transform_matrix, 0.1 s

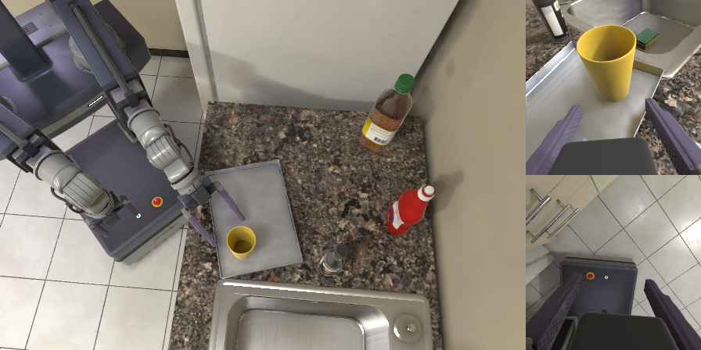R 458 -69 859, 0 0 -100, 0 -100 0, 80. L 683 129 952, 79 6 -61, 6 -100 -1, 80. Camera 935 28 1882, -30 26 -92, 65 76 0
right matrix: 1.000 0.000 0.000 0.458 0.000 -1.000 -0.001 -0.069 0.000 0.001 -1.000 0.859; gripper: 0.080
left matrix: 0.610 0.061 0.790 0.683 0.028 -0.998 0.055 0.129 0.792 -0.012 -0.610 0.952; gripper: 0.080

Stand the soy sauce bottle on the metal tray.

right matrix: 1.000 0.000 0.000 0.458 0.000 -1.000 -0.001 -0.069 0.000 0.001 -1.000 0.860
left matrix: 0.608 0.060 0.792 0.683 0.028 -0.998 0.055 0.129 0.794 -0.012 -0.608 0.953
